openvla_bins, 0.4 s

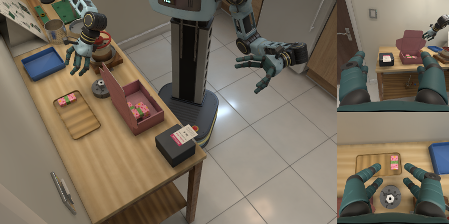R -387 -182 1245, -51 72 47, -51 -69 52, 47, tips 19 -32 131, 19 31 131, -19 32 131, -19 -31 131. L 294 -137 1117, -90 39 -17, -42 -76 50, 112, tips 19 66 131, 19 -66 131, -19 -66 131, -19 66 131. Base. Camera 1070, -2 -59 -81

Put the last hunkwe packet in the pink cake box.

84 172 151 128 128 127 108 128 128 128 128 128 128 128 128 128 128 128 128 128 128 128 128 128 128 255 128 128 128 128 128 128 128 128 128 128 128 128 128 128 128
